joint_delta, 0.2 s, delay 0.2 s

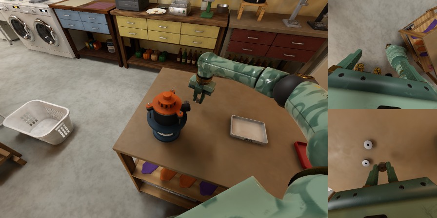R joints 67 50 -70 72 103 -98 -72, 530 -392 66, 1 0 -100, -85 -53 -1, 23. L joints 131 71 -106 104 154 -132 82, 404 401 358, 0 0 -100, 0 -100 0, 110. Torso joints 388. Base. Head -23 48. Camera 122 -31 573, 61 -26 -74, -39 -92 0

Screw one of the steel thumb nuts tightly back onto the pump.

R589507518604622320317477 B500500500
